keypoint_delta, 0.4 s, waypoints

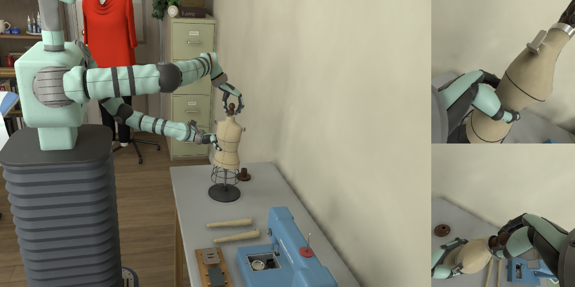R 89 480 1306, 0 100 -1, 99 0 -15, 26, tips 12 20 105, 18 59 106, 3 58 106. L 82 642 1312, 56 17 -81, -83 0 -56, 57, tips 13 -5 104, 18 -74 105, 4 -74 105. Base. Camera 860, 2 43 90, 100 -6 0

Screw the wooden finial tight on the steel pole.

R500500498512500470487500534t500500500i500499500m500500500 L500500499512499508487499491t502482499i500513500m500507499 B500500500
